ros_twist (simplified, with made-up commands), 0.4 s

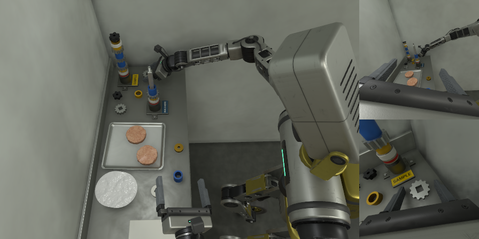R 590 -531 19, 77 -13 -63, -17 -99 0, 74. L 370 68 265, 25 -97 -7, -89 -20 -42, 110. Base. Camera 344 304 930, 6 -54 -84, -99 -11 0

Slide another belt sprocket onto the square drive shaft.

right_twist: {linear: {x: 0.001, y: 0.000, z: -0.003}, angular: {x: 0.00, y: -0.02, z: 0.00}}
right_gripper: {position: 0.034}
left_twist: {linear: {x: 0.000, y: 0.000, z: 0.000}, angular: {x: 0.00, y: 0.00, z: 0.00}}
left_gripper: {position: 0.110}
cmd_vel: {linear: {x: 0.000, y: 0.000}, angular: {z: 0.000}}
